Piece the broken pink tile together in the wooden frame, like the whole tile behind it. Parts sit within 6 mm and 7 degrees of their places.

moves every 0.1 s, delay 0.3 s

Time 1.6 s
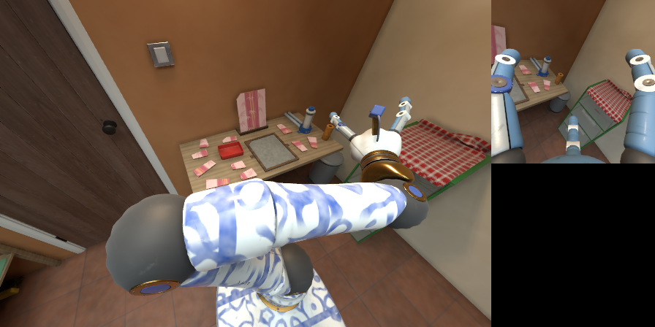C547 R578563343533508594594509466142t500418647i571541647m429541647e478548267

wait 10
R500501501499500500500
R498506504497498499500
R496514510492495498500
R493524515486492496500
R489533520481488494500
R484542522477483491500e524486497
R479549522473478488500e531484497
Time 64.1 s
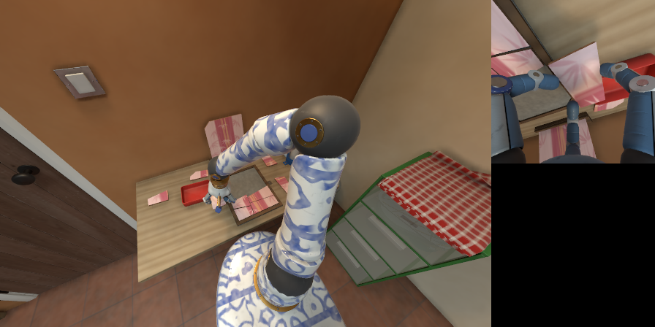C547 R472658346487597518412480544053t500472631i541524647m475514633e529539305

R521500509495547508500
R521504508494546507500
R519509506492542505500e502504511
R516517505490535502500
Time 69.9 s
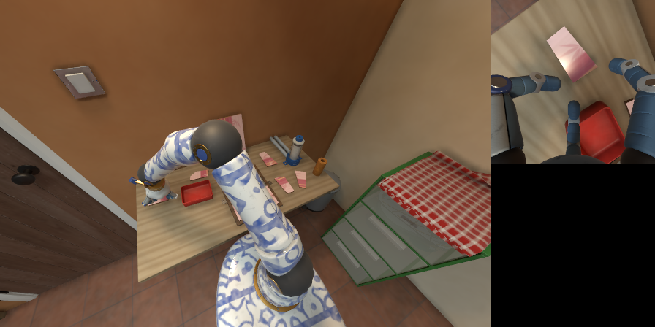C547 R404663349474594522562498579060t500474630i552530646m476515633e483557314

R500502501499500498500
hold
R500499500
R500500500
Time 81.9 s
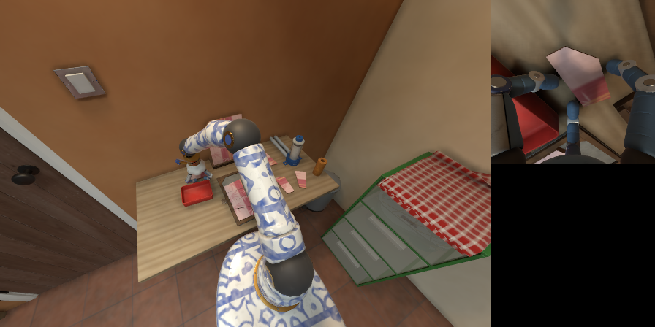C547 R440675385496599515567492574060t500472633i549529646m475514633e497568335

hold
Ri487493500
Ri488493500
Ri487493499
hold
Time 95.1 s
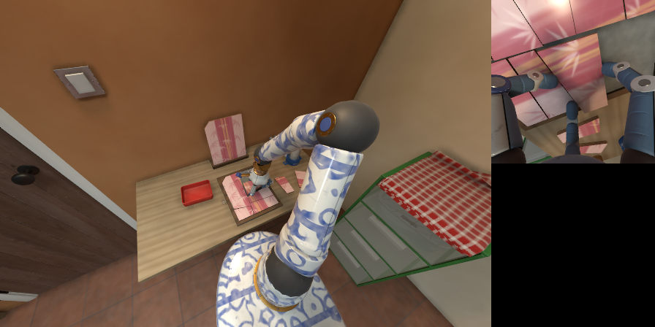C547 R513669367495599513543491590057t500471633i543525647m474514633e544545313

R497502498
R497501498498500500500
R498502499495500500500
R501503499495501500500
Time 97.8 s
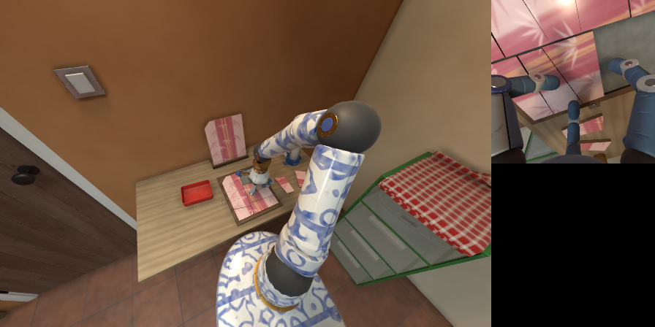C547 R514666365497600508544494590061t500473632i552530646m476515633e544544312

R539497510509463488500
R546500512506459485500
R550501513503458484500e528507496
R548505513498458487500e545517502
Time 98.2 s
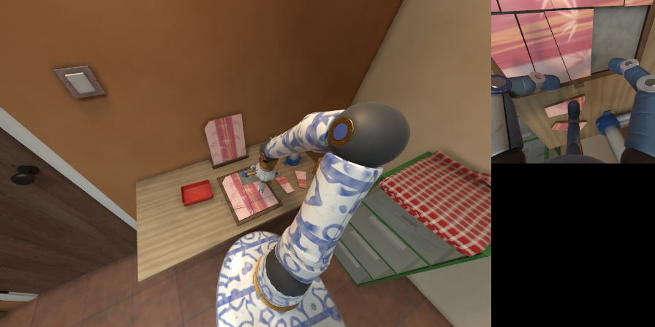C547 R522658368500597522516478596061t500473632i552530646m476515633e544539301

R545510514492459492500e560530509
R538517513484465500500e569547519
R529522510478473507500e563559527
R517521506480482509500
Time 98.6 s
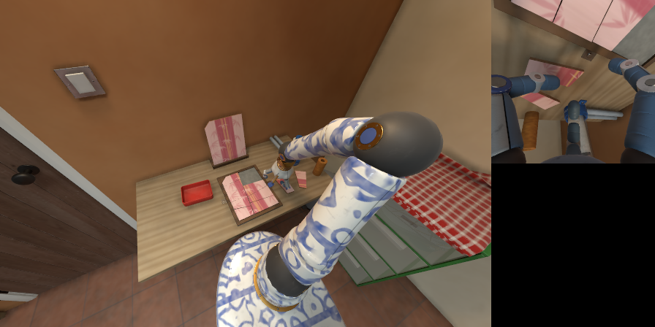C547 R542659373503596528455477586061t500473632i552530646m476515633e557543299

R508515503487490508500
R502507501494496504500
R500502500
hold
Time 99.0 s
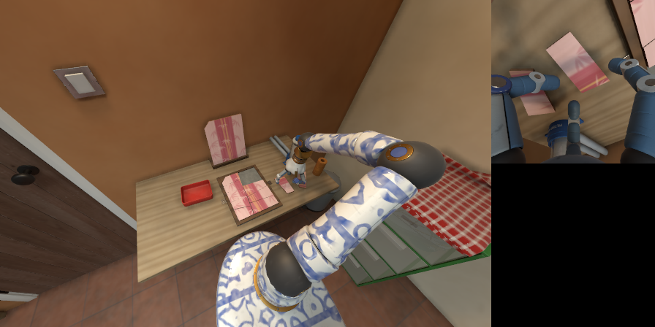C547 R554667376489599501424491564061t500473632i552530646m476515633e581564308

hold
R500505500499500500500
R499509501
R499511501
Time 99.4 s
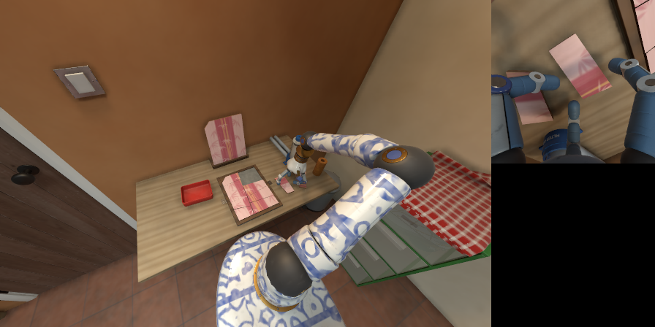C547 R555669377486599495422492562061t500473632i552530646m476515633e584568311

R500511500
R500509499
R500506500
hold
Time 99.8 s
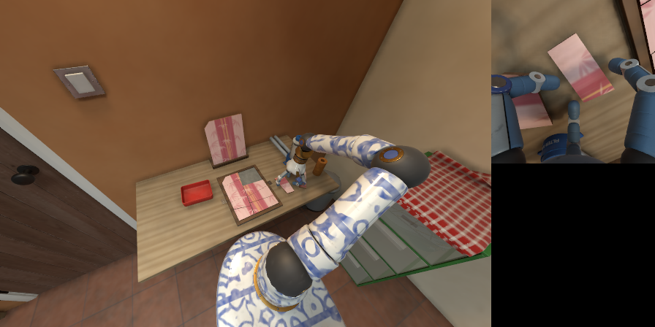C547 R554671377486599494422492562061t500473632i552530646m476515633e584570313

hold
hold
Ri486492500
hold
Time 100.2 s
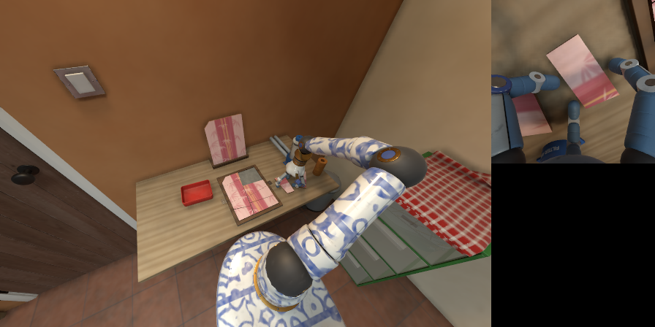C547 R554675377486599494422492562061t500473632i552530646m476515633e584571314

Ri486492500
Ri488493500
Ri487493499
Ri486493498
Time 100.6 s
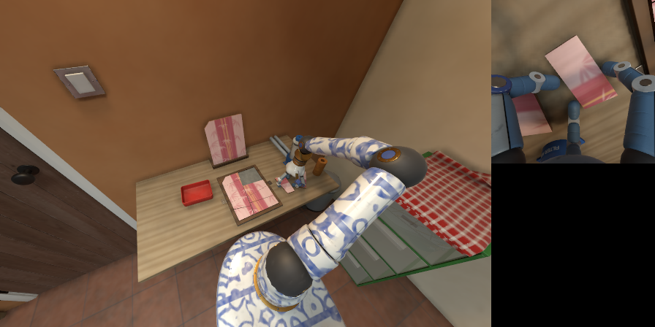C547 R554675377486599494422492562054t500473632i543524647m476515633e584571314

Ri486493498
Ri487493498
hold
Rt500502499i488493498m502501500
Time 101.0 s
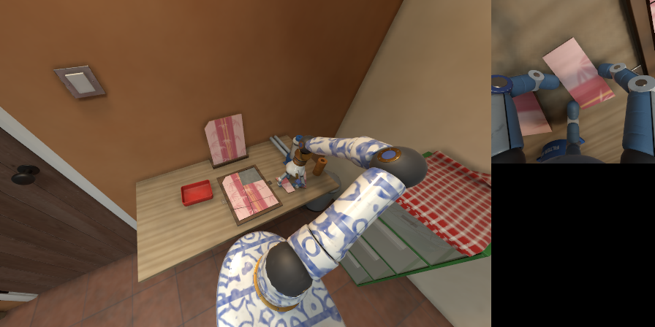C547 R554675377485599494422492562052t500472632i539523647m475514633e584571314

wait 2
R500496500
R500490500501500499500
R497481500505498497500
R493474501510495495500e490476483
R486471503517489491500e483468478
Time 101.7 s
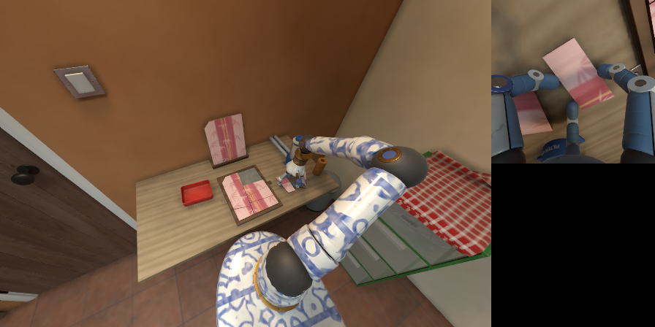C547 R554674377485599494422492562052t500472632i538523647m474514634e584571313

R478473505522482488500
R467478508523473485500
R459485511522466484500
R452493514518461484500e465481507
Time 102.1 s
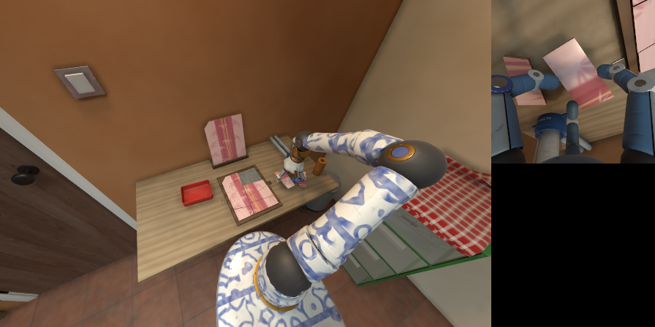C547 R551663378495599512415490551052t500472632i538523647m474514634e580561307

R448498515512459484500e475494518
R447502518504458484500
R448505519495458485500
R452511520483460486500
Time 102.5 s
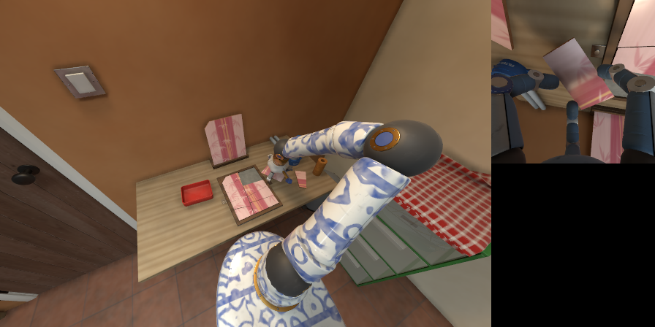C547 R533658384503592540400503501052t500472632i538523647m474514634e565548304

R456515519474463486500
R463518515469468489500e482558566
R471518510469475492500e472556557
R482514506476484495500e472543540
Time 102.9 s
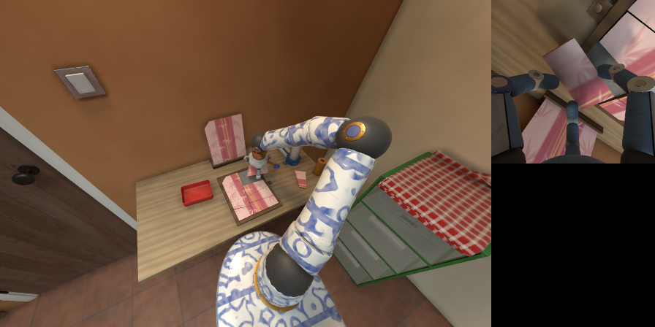C547 R512661392502596528419518444052t500472632i538523647m474514634e561557321

R490508503485492497500
R497503501493497498500
hold
R501499501501500500500
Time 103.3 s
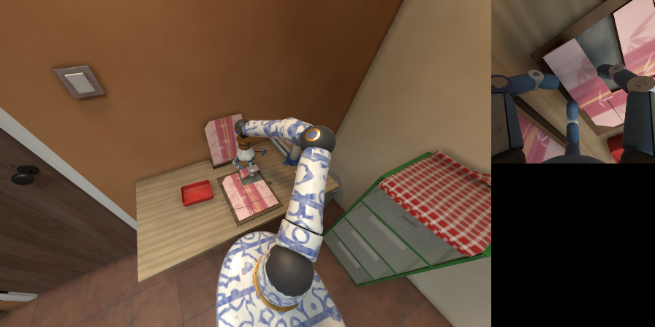C547 R502668394508599493442499419052t500472632i538523647m474514634e551579344

R501499500
hold
hold
R500501500500499501500
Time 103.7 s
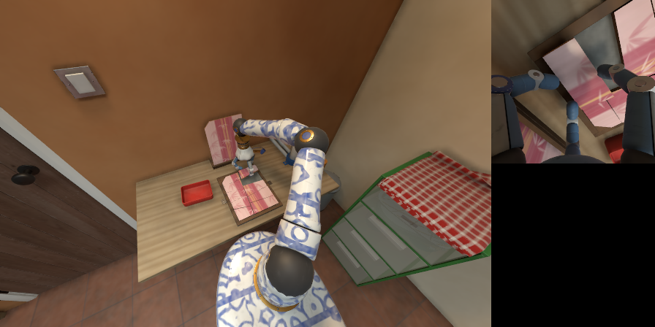C547 R501669394510599487444495417052t500472632i538523647m474514634e548582347

R500504500500498503500
R500506500
R501505499
R500504499
R499502497
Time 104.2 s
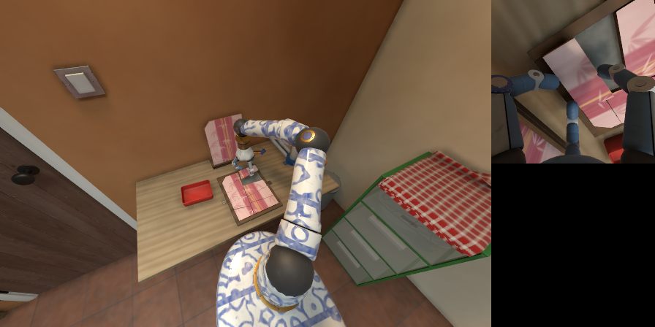C547 R501670395509599488445494416052t500472632i538523647m474514634e550582346

R499501496
R500502497500500501500
R500504499499500503500
R500504500499500503500
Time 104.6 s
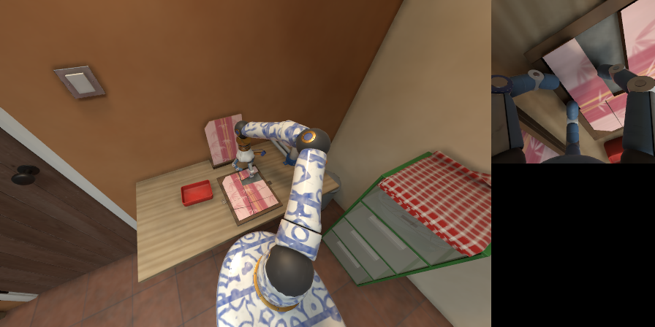C547 R501672394508599488446494416052t500472632i538523647m474514634e550583347

R500502503
R499500505500501501500
R498500506
R498500505501501500500
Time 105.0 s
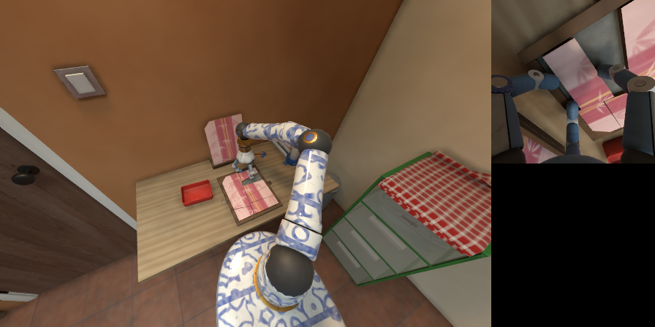C547 R501673393505599487446492416052t500472632i538523647m474514634e551583346

hold
hold
Ri498498500
Ri512507500
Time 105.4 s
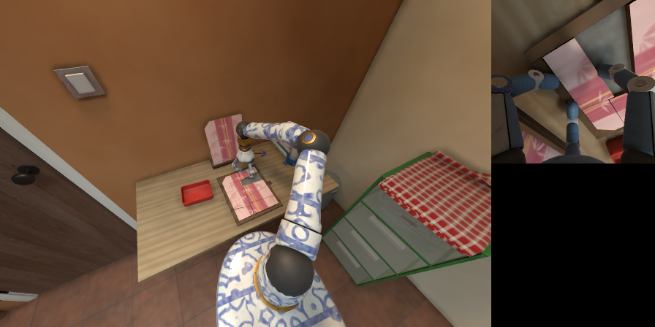C547 R500673395504599487445492417052t500472632i538523647m474514634e551584347

Ri514508500
Ri515509499
Ri504503500
Ri496498500
